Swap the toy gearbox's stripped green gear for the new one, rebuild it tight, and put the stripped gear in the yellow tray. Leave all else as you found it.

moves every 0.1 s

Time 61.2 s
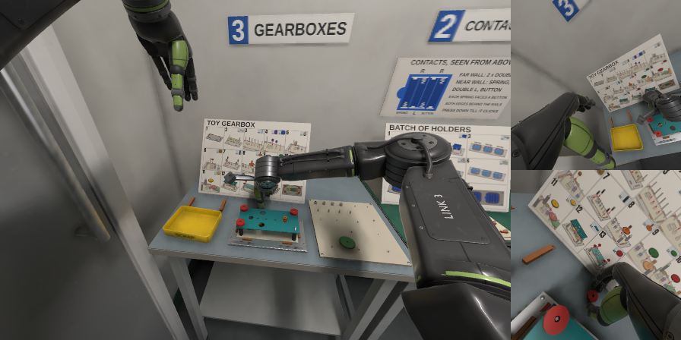C530 R502607378500600500495500600029t514526624i523570625m506568624r490543556l478542550e573539326 L464515348500600500509500400096t515512623i521394624m504394625r487393622l472396602e436510269

R499474499500501500500t500498501i500499500m500501501r500499504l500498503
R499473498500504500500m500502501l500499503
R498471497500515500500t501498501i501500500m501502501r500498507l501498506
R497471494501526500500t501499500r500500504l501499503e477481501
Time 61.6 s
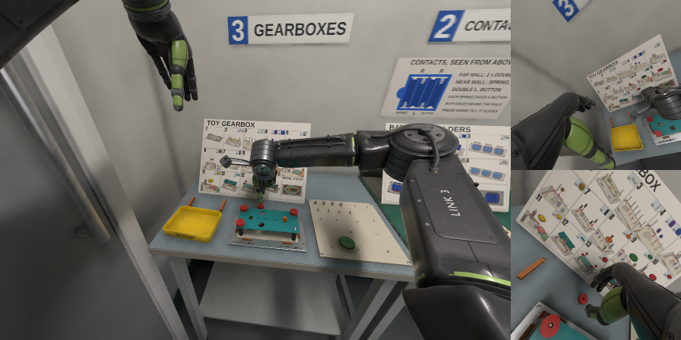C530 R502594378500600500511500599032t515524625i524570625m506570625r490541562l478540555e572535326 L464514348500600500509500400096t515512623i521394624m504394625r487393622l472396602e435510269

R493474488501533499500r500501503e468480502
R490479481501537499500t500499500r500500502l500500502e462482502
R487485473501541499500e456487502
R485489467501545499500e452491502
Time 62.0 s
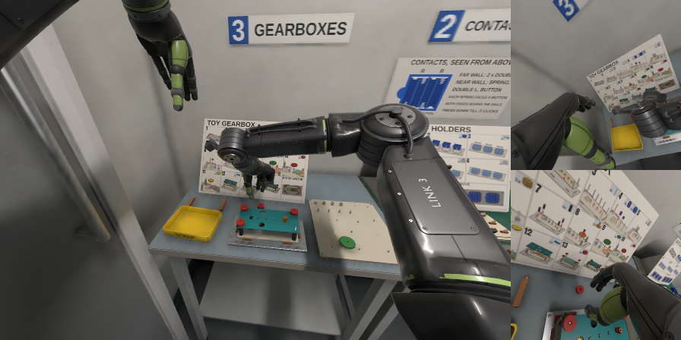C530 R497587369499600500563500577033t515523625i524570625m507571625r490541564l478540558e557527326 L464514348500600500509500400096t515512623i521394624m504394625r487393622l472396602e436510269

R482494461501546499500r500499501l501500502e448489498
R480497460501546499500e448486492
R483500465501543499500r500499501e453487488
R487501472501538499500r500500501e463491489
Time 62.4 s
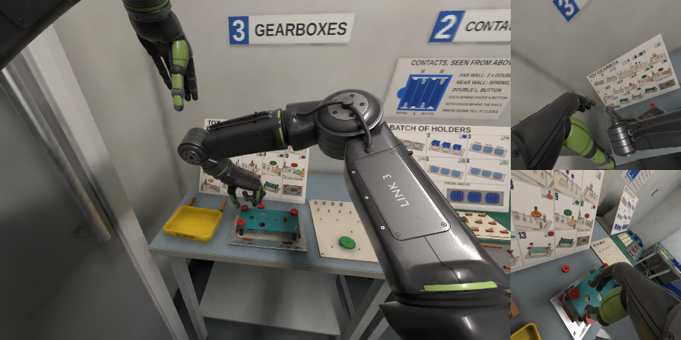C530 R490587353500600500597500523033t515523625i524570625m507571625r490540565l479539559e536521323 L464514348500600500509500400096t515512623i521394624m504394625r487393622l472396602e436510269

R490503478500529499500e475499494
R492505483500520500500
R495508489500514500500
R497509493500510500500
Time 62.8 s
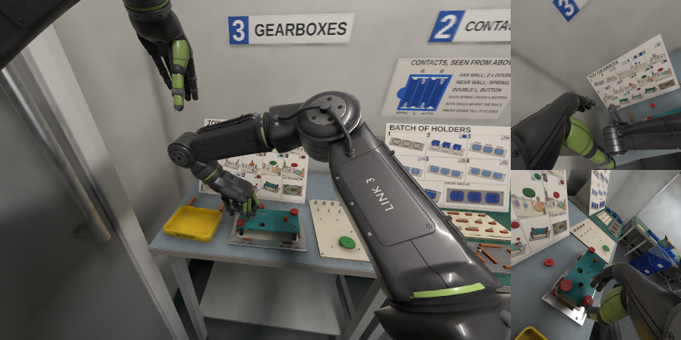C530 R487590347500600500600500494033t515523625i524570625m507571625r490540566l479540559e529522322 L464514348500600500509500400096t515512623i521394624m504394625r487393622l472396602e436510269

R499509496
R500508498
R500508499
R500508499
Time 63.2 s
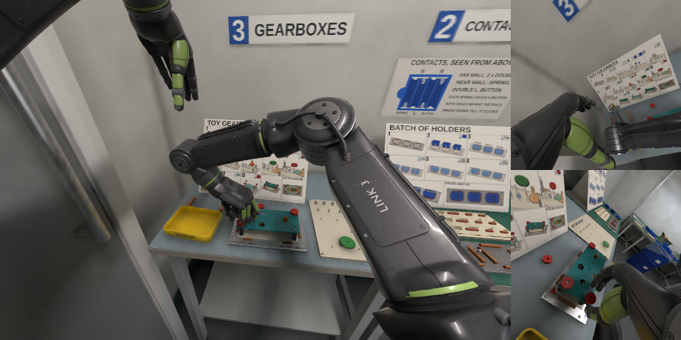C530 R487594347500600500600500491033t515523625i524570625m507571625r490540566l479540559e528524323 L465514348500600500509500400096t515512623i521394624m504394625r487393622l472396602e436510269

R500505499
hold
hold
R500498499
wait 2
R500501498
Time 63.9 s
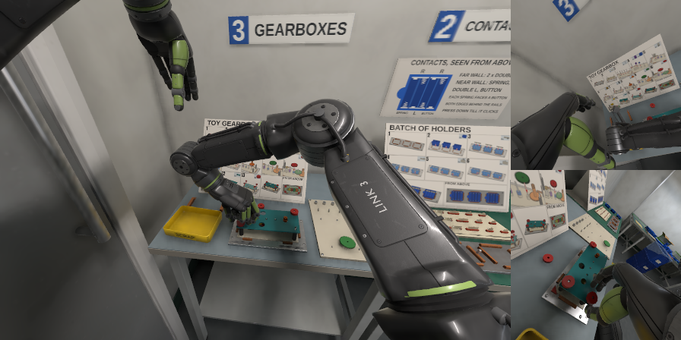C530 R487595347500600500600500491033t515523625i524570625m507571625r490540566l479540559e528525323 L465514348500600500509500400096t515512623i521394624m504394625r487393622l472396602e436510269

R500502497
R499502497
R499500498
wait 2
Rt500506500i500495500m500495500
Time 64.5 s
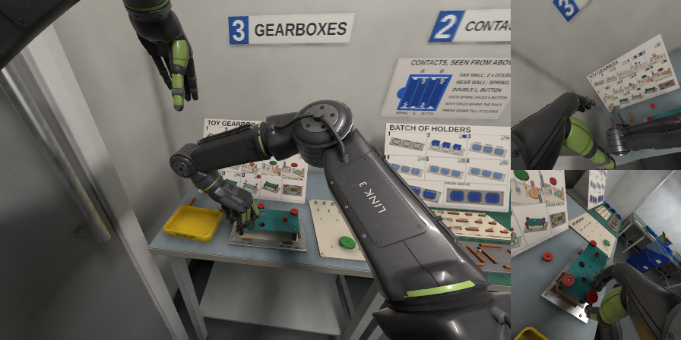C530 R487596346500600500600500491033t515523625i524570625m507571625r490540566l479540559e528525323 L465514348500600500509500400096t515512623i521394624m504394625r487393622l472396602e436510269

hold
R500499499500499500500t500506500i500495500m500494500
R500499499500497500500t500505500i500495500m500495500
R500499499500494500500t500503499i499498500m500498499
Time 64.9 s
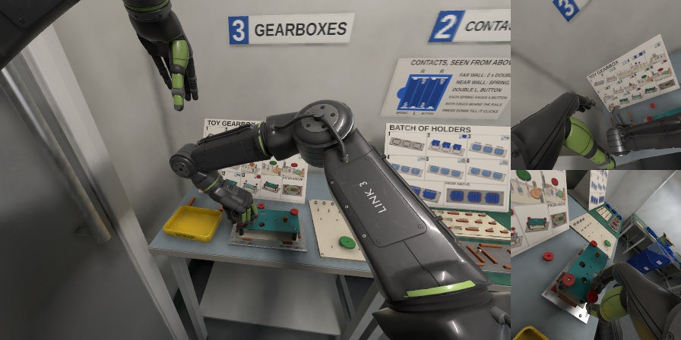C530 R487596346500600500600500493021t515529625i524564625m507565626r490540566l479540559e528525323 L465514348500600500509500400096t515512623i521394624m504394625r487393622l472396602e436510269

R500499499500490500500t501512496i499495498m500495497r500500498l500500498
R500499499500479500500t502520493i498492497m499491496r500500497
R501499499500468500500t502523492i499490497m499490496r500500497l501500497e510489497
R501498498499457500500i499489497m499489496r500500497
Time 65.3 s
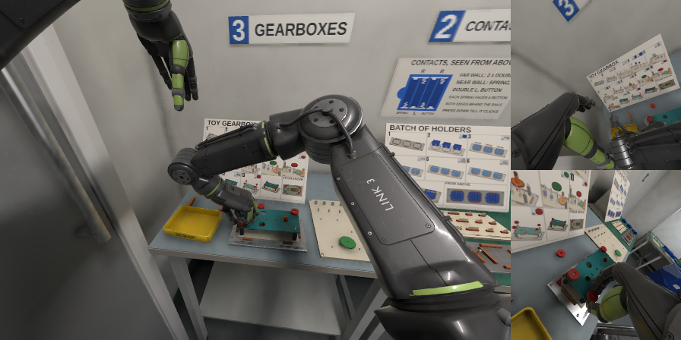C530 R487596346500600500599500517017t516531624i523563625m506563625r490540564l479540558e531522323 L465514348500600500509500400096t515512623i521394624m504394625r487393622l472396602e436510269

R501499499499449500500r500500497l501500498
R501499499499446500500t500522492r500500497l500500498e533488498
R501499499499446500500m500491496r500500497l500500498
R501500499498447500500
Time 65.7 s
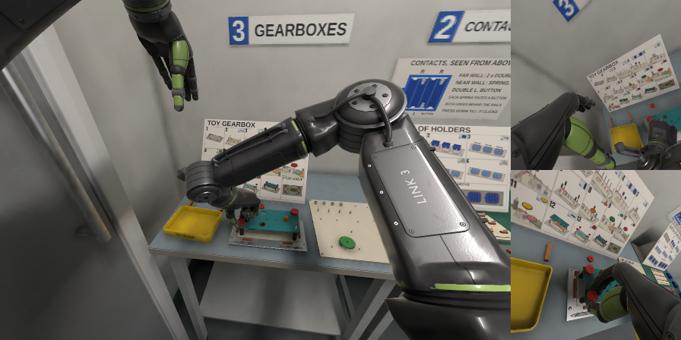C530 R487596346500600500551500586016t516531624i524562625m505562624r490540560l479540555e544518322 L465514348500600500509500400096t515512623i521394624m504394625r487393622l472396602e436510269

R500501499498446500500t499522492r500501497l500501498e550503499
R500501498498446501500
R500501498498446501500
R500502498498449500500r500501499l500501498e553530500
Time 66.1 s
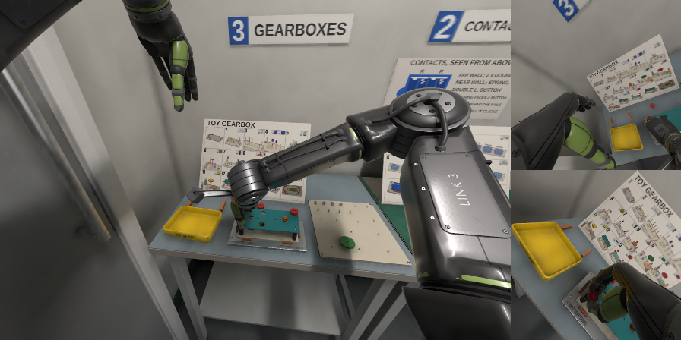C530 R487595346500600500472500596016t515531624i524562625m505563624r490541557l479541553e567522322 L464514348500600500509500400096t515512623i521394624m504394625r487393622l472396602e436510269

R500502498498453500500
R500503498498457501500
R500503498498461501500r499501499
R499503498498463500500
